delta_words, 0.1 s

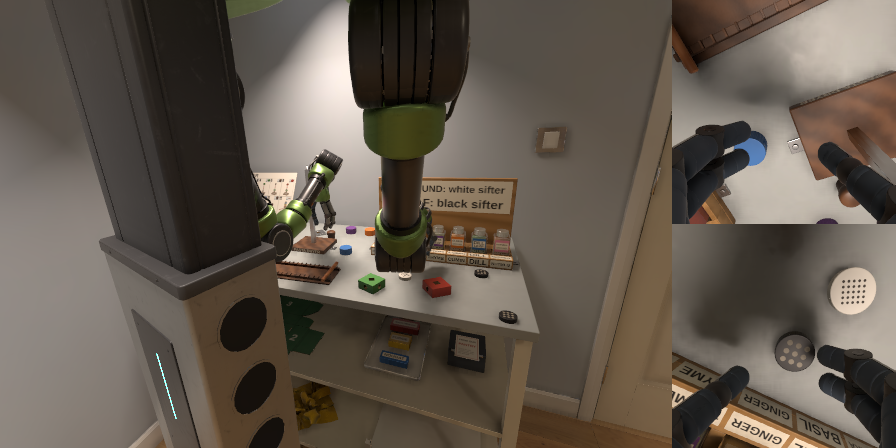R 241 422 935, 0 100 0, -98 0 -20, 51, tips 0 -35 146, 12 33 147, -12 34 146. L -74 349 1081, 2 100 2, -65 0 76, 51, tips 0 35 145, 12 -33 147, -12 -33 146. Base. Camera 478, -2 31 95, 100 6 0

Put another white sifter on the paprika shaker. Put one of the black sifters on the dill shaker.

R left 10 down 7 cw 1t500500499i500500500m500500500 L left 70 down 8 away 13 ccw 5 open 1t500500500i500500500m500500500 B500500500
